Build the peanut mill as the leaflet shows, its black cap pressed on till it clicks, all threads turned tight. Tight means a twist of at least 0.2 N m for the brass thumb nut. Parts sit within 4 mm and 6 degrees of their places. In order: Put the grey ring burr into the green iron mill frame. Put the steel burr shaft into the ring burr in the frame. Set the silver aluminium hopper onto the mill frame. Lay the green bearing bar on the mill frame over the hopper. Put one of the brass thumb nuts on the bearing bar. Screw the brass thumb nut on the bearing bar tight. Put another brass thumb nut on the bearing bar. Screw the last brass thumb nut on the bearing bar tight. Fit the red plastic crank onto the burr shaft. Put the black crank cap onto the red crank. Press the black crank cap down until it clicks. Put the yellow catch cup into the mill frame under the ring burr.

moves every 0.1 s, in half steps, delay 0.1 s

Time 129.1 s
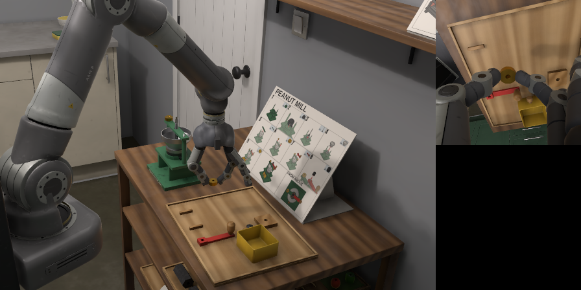C525 R502668566502600500598498518020t500477675i530602674m500520677r470595676e444538513

R453434587501496502500
R453434587
R456434587
R456436587498498501500
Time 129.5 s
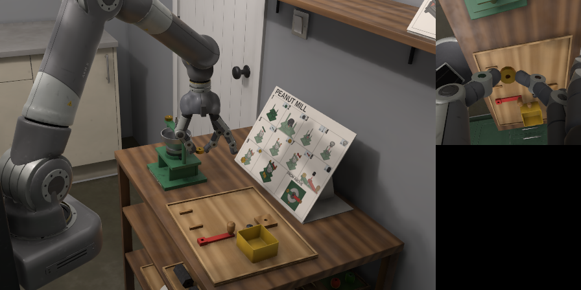C525 R492655583502600500598498519020t500477675i530602674m500520677r470595676e438537516

R455442583
R461456574500498500500
R469476561
R478508542
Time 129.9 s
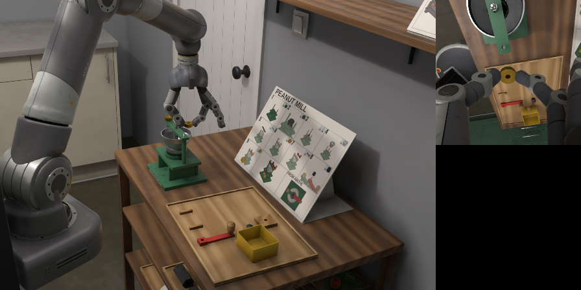C525 R483642601502600499598498520020t500477675i530602674m500520677r470595676e435539522

R487536526
R493542515
R498534504
R502518499
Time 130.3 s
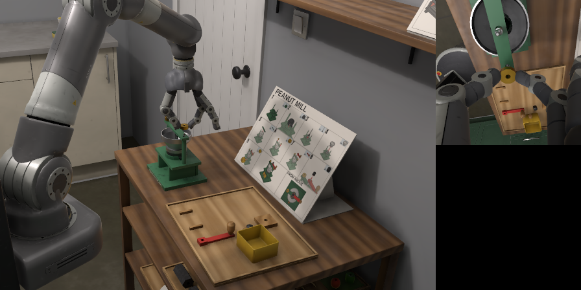C525 R479648608502600499598498521020t500477675i530602674m500520677r470595676e435542527

hold
hold
hold
R499502498500498500500
R500506500
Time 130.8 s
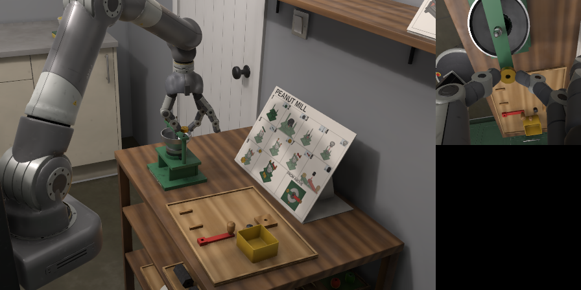C525 R480650608502600500598498521020t500477675i530602674m500520677r470595676e436543528

R498510501
R498512501
R500510500
R502506499
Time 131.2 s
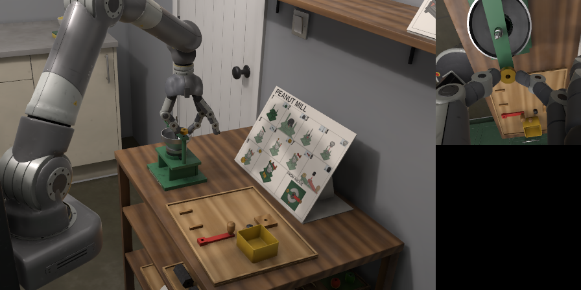C525 R479652608502600500598498521020t500477675i530602674m500520677r470595676e436543528

hold
hold
R500502500
Rt500508497m500487496
R500502500500524500500
